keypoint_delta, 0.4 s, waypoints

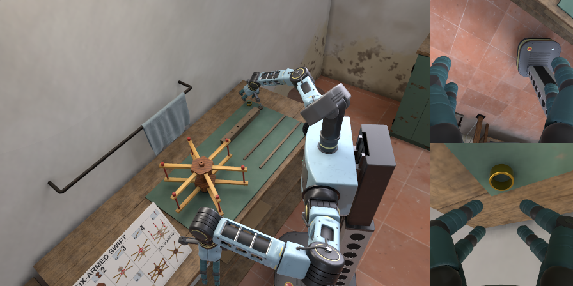R 47 1329 1611, -22 85 48, -91 0 -42, 41, tips 19 -29 131, 19 29 131, -19 29 131, -19 -29 131. L -115 1006 449, 0 100 0, 17 0 99, 112, tips 19 66 131, 19 -66 131, -19 -66 131, -19 66 131. Base. Camera 1404, -8 73 68, 99 11 0

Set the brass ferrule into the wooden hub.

R502528497502501501494499497t500500500i500500500m500500500r500500500 L500500500500500500500500500
